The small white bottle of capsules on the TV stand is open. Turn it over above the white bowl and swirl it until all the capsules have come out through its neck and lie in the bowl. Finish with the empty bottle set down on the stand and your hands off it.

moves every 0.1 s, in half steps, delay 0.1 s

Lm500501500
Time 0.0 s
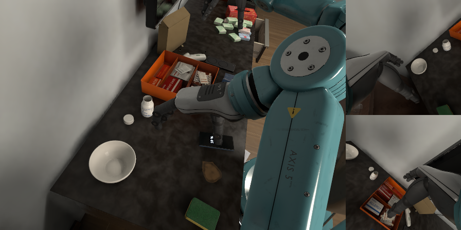C551 R543572403500600500404500529096t515488623i521606624m504606625e594564450 L513582302500600500596500471096t515512623i521394624m504394625e533575235

L500498508t500496501i500505501m500505500
L501496525e486486518
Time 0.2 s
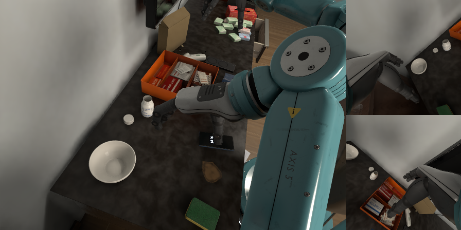C551 R543572403500600500404500529096t515488623i521606624m504606625e594564450 L513582302500600500596500471096t515512623i521395624m504394625e533575235

L502494551502498499500t500496501i500505501m500505500e475474538
L503492578504498501500t500494500i500504500m500505500e467462555
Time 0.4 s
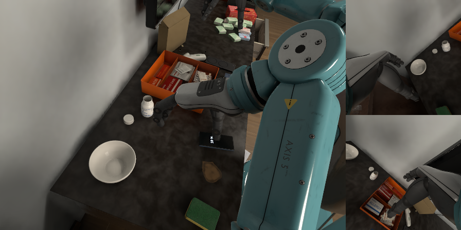C551 R543573403500600500404500530096t515488623i521606624m504606625e594564450 L513581305500600500596500471095t515508624i521399625m504398625e531574237

L504498596508496500500t500494501i500503501m500501500e467468569
L502508603513494501500t500483502i500510501m500505500e474490580
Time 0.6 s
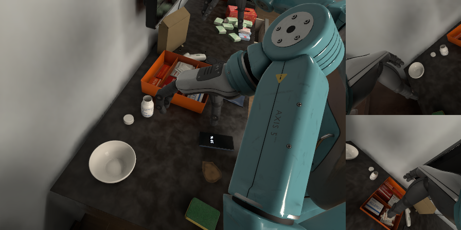C551 R543572403500600500404500530096t515488623i521606624m504606625e594564450 L513580314500600502596501472088t515505624i521402626m504401625e528570242

L498520604519490501500t500496501i500502500m500502500e483516580
L495530603525488501500t500489501i500507501m500505500e491530571
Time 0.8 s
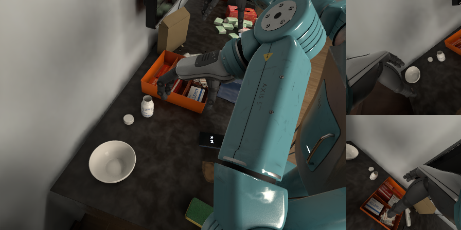C551 R543572403500600500404500530096t515488623i521606624m504606625e594564450 L513581325500600507597502475077t515497626i521407627m504403625e525569251

L492540598529486500500t500507498i500496499m500499500
L488550592534484501500m500499500
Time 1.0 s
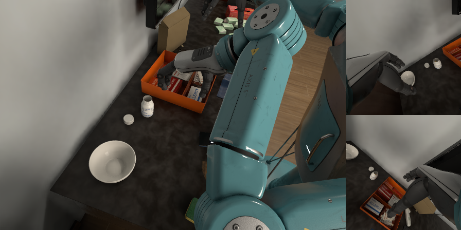C551 R543573403500600500404500530096t515488623i521606624m504606625e594564450 L513585337499599516598504480073t515494626i521408627m504405625e523571259

L484562585535484501500i500495499
L482574578535482501500
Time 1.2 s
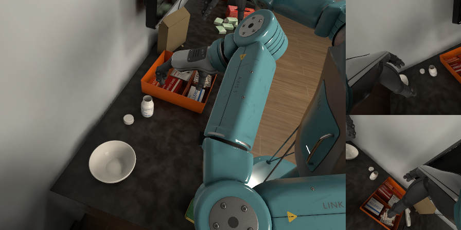C551 R543572403500600500404500530096t515488623i521606624m504606625e594564450 L511590347498596527599506486082t515501624i521405626m504403625e524576264

L479584568535482501500
L479590558536482502500e534572503
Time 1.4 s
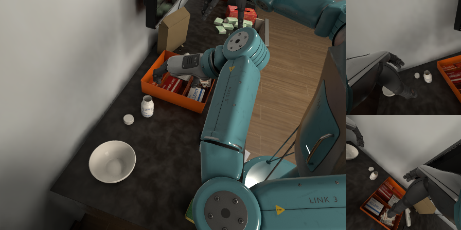C551 R543572403500600500404500530096t515488623i521606624m504606625e594564450 L509598355496592538599507493084t515503624i521403626m504403625e526583267

L475596546538482502500e538572494
L474600540538482502500e543574492
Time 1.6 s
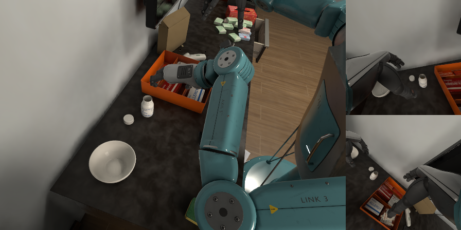C551 R543572403500600500404500529096t515488623i521606624m504606625e594564450 L506607361492587549600509501085t515503624i521403626m504403625e529591269

L469606531537480500500e550576492
L469606523537480500500e555570495
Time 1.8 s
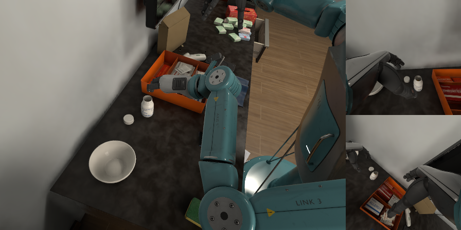C551 R542573403500600500404500530096t515488623i521606624m504606625e594564450 L503618366488580560599508508085t515503624i521403626m504403625e533598268

L469606517536480502500e557566497
L468604513536482502500e559560502
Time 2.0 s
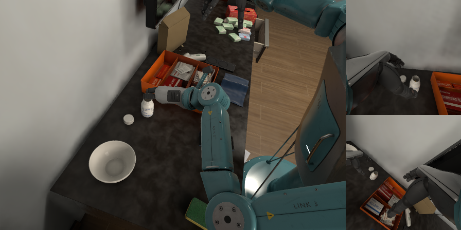C551 R543572403500600500404500529096t515488623i521606624m504606625e594564450 L500628369484571568598507516085t515503624i521403626m504403625e539605268

L469600507535482501500e558556509
L468592503535482501500e556548516
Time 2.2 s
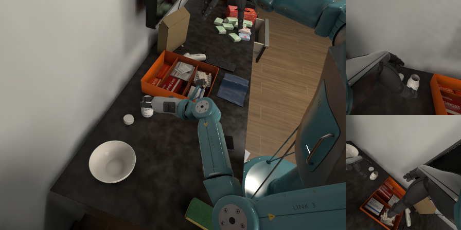C551 R543572403500600500404500529096t515488623i521606624m504606625e594564450 L496638370479562576597505523085t515503624i521403626m504403625e544611269

L473572499529484500500
L482550497519490501500
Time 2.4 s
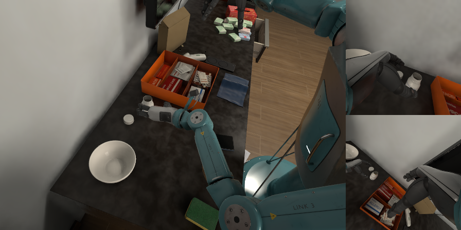C551 R543573403500600500404500530096t515488623i521606624m504606625e594564450 L493647371474552581596502529085t515503624i521403626m504403625e550616270

L491528496511494501500
hold
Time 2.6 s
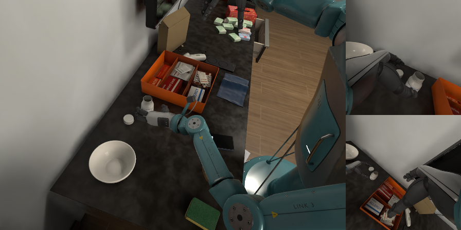C551 R543572403500600500404500530096t515488623i521606624m504606625e594564450 L491651371472548583595501532085t515503624i521403626m504403625e553619272

hold
hold
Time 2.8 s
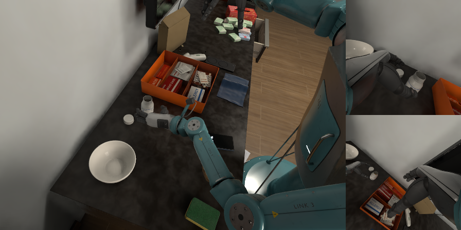C551 R543572403500600500404500529096t515488623i521606624m504606625e594564450 L491651371471547584595500533085t515503624i521403626m504403625e555620273

hold
L498508507t500494501i500503500m500503500
L494518516t500493501i500504500m500505500
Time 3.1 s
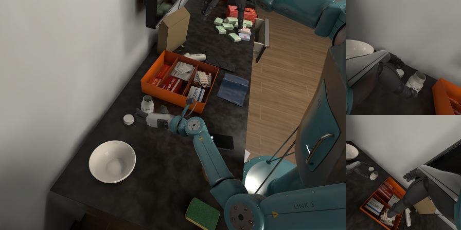C551 R543572403500600500404500529096t515488623i521606624m504606625e594564450 L491652371471547584594500533085t515503624i521403626m504403625e555620273

L490528525500498500500i500504500m500505500
L488534532t500496500i500504500m500505500
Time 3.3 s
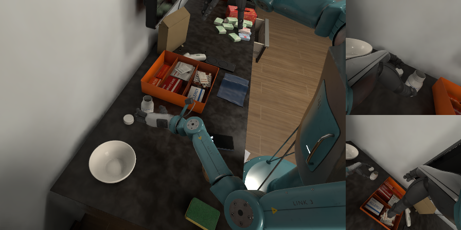C551 R543573403500600500404500530096t515488623i521606624m504606625e594564450 L490654373471547583594500533076t515498625i521406626m504407625e555620275

L487536537i500504500m500505500
L487534537t500497500i500504500m500505500
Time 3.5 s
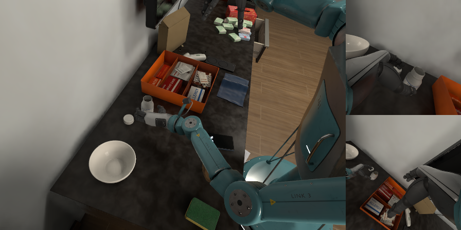C551 R543572403500600500404500530096t515488623i521606624m504606625e594564450 L489658377470547583594500533072t515496625i521409626m504409625e556620280

L490530532t500497500i500504500m500505500e498484552
L494524524499500498500t500497500i500504500m500505500e493482541
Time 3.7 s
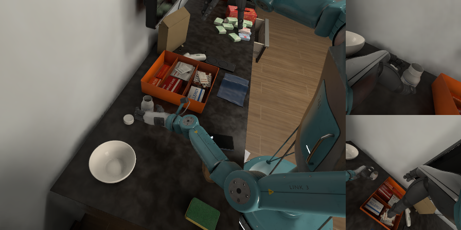C551 R543573403500600500404500530096t515488623i521606624m504606625e594564450 L487661381470547583594500533067t515494625i521411626m504412625e557619287

L494516516t500497500i500504500m500505500e492484529
L496510509t500497500i500504500m500505500e493488519
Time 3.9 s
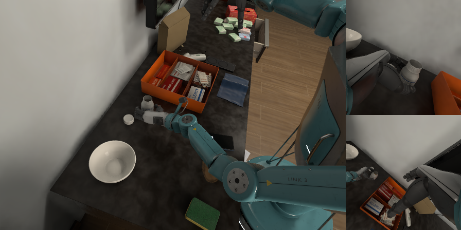C551 R543572403500600500404500530096t515488623i521606624m504606625e594564450 L487664383471547583594500533063t515492625i521414626m504415625e556617291

Lt500497500i500504500m500505500
L498500501t500497500i500504500m500505500
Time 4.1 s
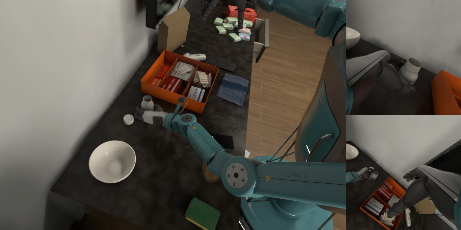C551 R543572403500600500404500529096t515488623i521606624m504606625e594564450 L487664384471547583594500533059t515491625i521416626m504418625e555616294

Lt500497500i500505500m500505500
Lt500497500i500505500m500505500
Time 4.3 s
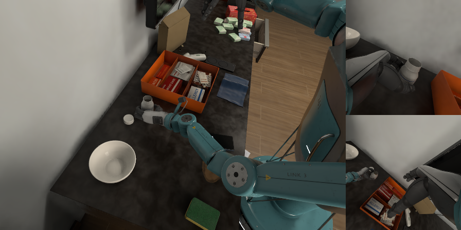C551 R543572403500600500404500529096t515488623i521606624m504606625e594564450 L486664384471547583594500533054t515489625i521418626m504422625e555615294

Lt500496500i500505500m500505500
Lt500501500i500505500m499500500
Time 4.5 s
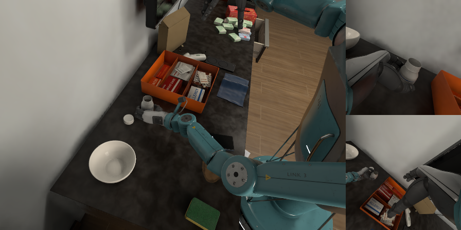C551 R543572403500600500404500529096t515488623i521606624m504606625e594564450 L486664384471547583594500533050t515488625i521422626m504424625e555615294

Li500505500
Li500506500
Lt500499500i500501500m500501500
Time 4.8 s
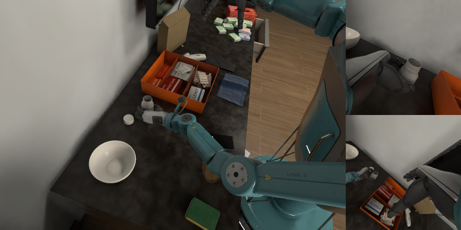C551 R543572403500600500404500529096t515488623i521606624m504606625e594564450 L486664384471547583594500533050t515489625i521426626m504424625e555615294

Lt500492499i500503499m501503499
Lt500487499i500505499m501504499
Lt501485498i500508498m500504499
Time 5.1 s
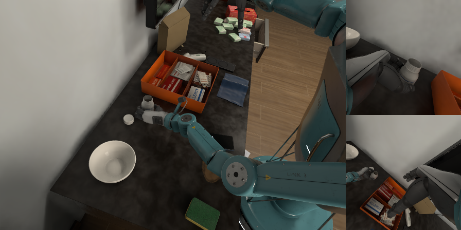C551 R543572403500600500404500530096t515488623i521606624m504606625e594564450 L486664384471547583594500533048t515488624i521426625m504425625e555615294

Lm500504499
Lt501486498i500510498m500506499
hold
L500492500
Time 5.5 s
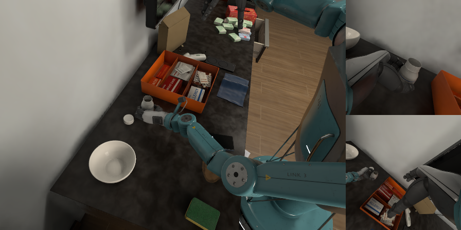C551 R543572403500600500404500530096t515488623i521606624m504606625e594564450 L486664384471547583594500533046t515487624i521426625m504425625e555615294

L499478498499500502500
L497456488493502506500
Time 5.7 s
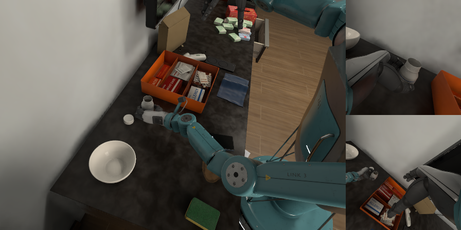C551 R543573403500600500404500530096t515488623i521606624m504606625e594564450 L486664384471547583594499533046t515487624i521427625m504426625e555615294

L491434475486504510500
L487426460477506515500e460488432
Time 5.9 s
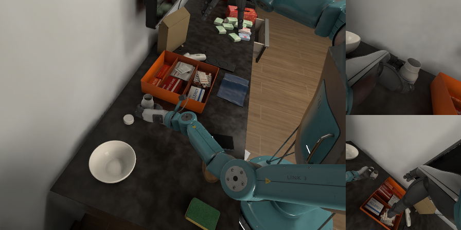C551 R543573403500600500404500529096t515488623i521606624m504606625e594564450 L486660383470548582594502533046t515487624i521427625m504426625e554616290

L487432447471506516500e457480433
L487444437467500517500e464478437
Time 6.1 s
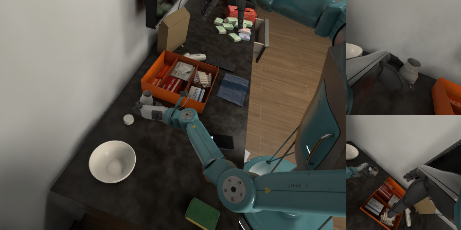C551 R543572403500600500404500529096t515488623i521606624m504606625e594564450 L485652379469553579595509531046t515487624i521427625m504426625e550615283

L483454430466494518500e472480445
L481462424465490516500e478484452
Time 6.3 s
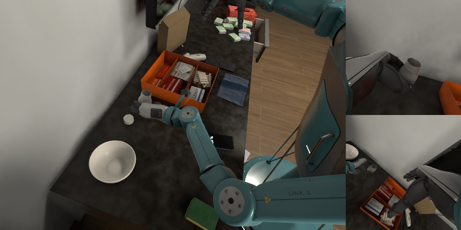C551 R543572403500600500404500529096t515488623i521606624m504606625e594564450 L483646372466560572594518529046t515487624i521427625m504426625e546613276

L480470420466484513500e484486459
L480476420468480513500e487486466
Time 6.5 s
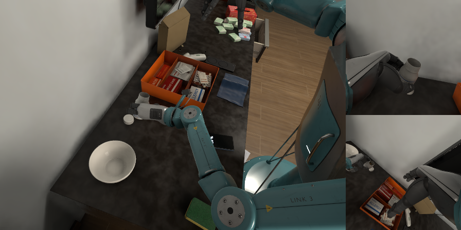C551 R543573403500600500404500529096t515488623i521606624m504606625e594564450 L481642364460567563592527529046t515487624i521427625m504426625e544611271

L478484421468478511500
L478490421469478509500
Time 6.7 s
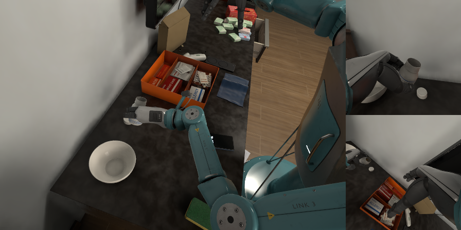C551 R543572403500600500404500529096t515488623i521606624m504606625e594564450 L479640355453571552588535531046t515487624i521427625m504426625e542609267

L479492423469476507500
L479496423468476505500e492490488
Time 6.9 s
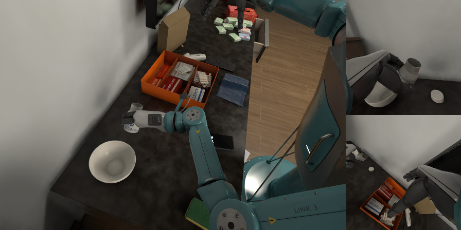C551 R543573403500600500404500529096t515488623i521606624m504606625e594564450 L477639346447575540585541534046t515487624i521427625m504426625e542609265

L479500425468476503500e489488491
L479504423467476501500e491488490
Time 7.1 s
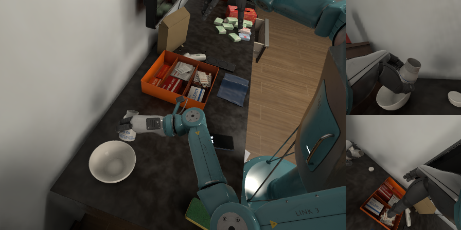C551 R543572403500600500404500529096t515488623i521606624m504606625e594564450 L475639337443578526581547536046t515487624i521427625m504426625e541608263

L477506425466478499500e492490492
L478508427466482497500e491488490
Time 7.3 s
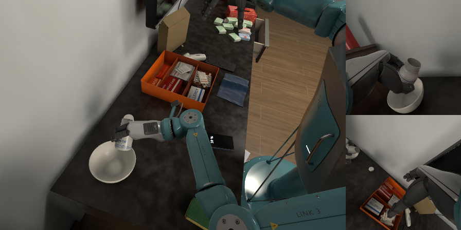C551 R543573403500600500404500529096t515488623i521606624m504606625e594564450 L473639329441580512578551537046t515487624i521427625m504426625e540607262

L478512429463486494500
L478512436463488494500
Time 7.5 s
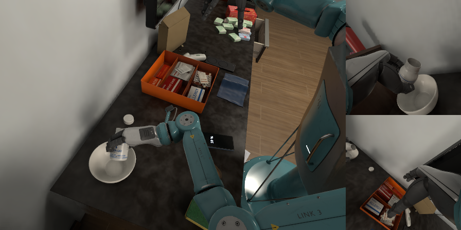C551 R543573403500600500404500530096t515488623i521606624m504606625e594564450 L470640320442581498576555536046t515487624i521427625m504426625e539605261

L480514441462490492500
L483514453462494492500
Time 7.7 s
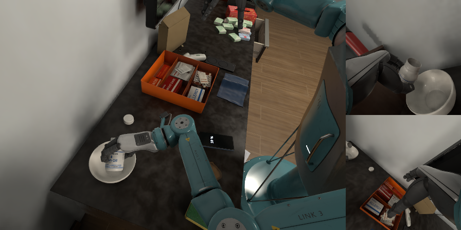C551 R543572403500600500404500530096t515488623i521606624m504606625e594564450 L468641313444582484576557531046t515487624i521427625m504426625e539604260

L486512464462498490500
L489508476466502491500
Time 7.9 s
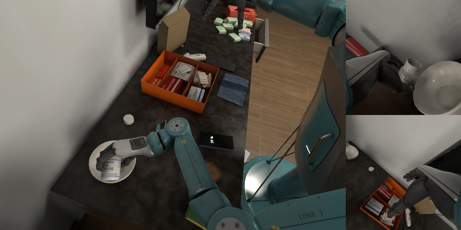C551 R543572403500600500404500530096t515488623i521606624m504606625e594564450 L467643307448580472577559525046t515487624i521427625m504426625e538604260

L492506488473504493500
L497502497482502497500
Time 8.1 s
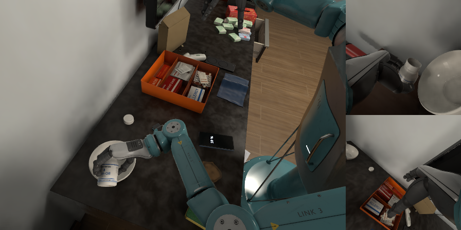C551 R543573403500600500404500529096t515488623i521606624m504606625e594564450 L465644304451578462579559517046t516487624i521427625m504426625e537603261

L501500502493502498500
L500500500
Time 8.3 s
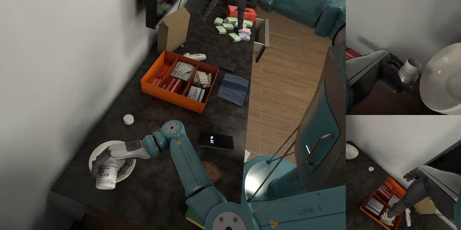C551 R543572403500600500404500529096t515488623i521606624m504606625e594564450 L465644303451576457580558512046t516487624i521427625m504426625e537602262

hold
hold
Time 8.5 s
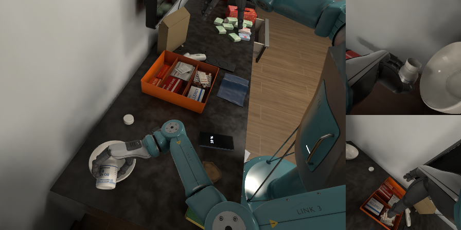C551 R543572403500600500404500529096t515488623i521606624m504606625e594564450 L465644303452576456581558511046t516487624i521427625m504426625e537602262

hold
hold
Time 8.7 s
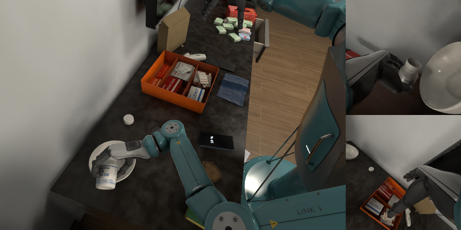C551 R543573403500600500404500529096t515488623i521606624m504606625e594564450 L465644303452576457581558511046t516487624i521427625m504426625e537602262

hold
hold
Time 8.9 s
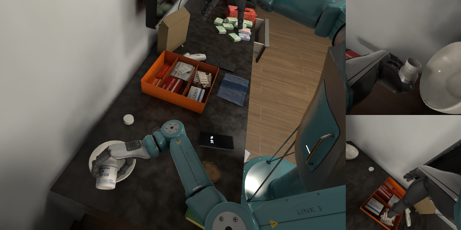C551 R543572403500600500404500529096t515488623i521606624m504606625e594564450 L465644303452576457581558512046t516487624i521427625m504426625e537602261

L499498502493502498500e493492506
L497498503484504496500
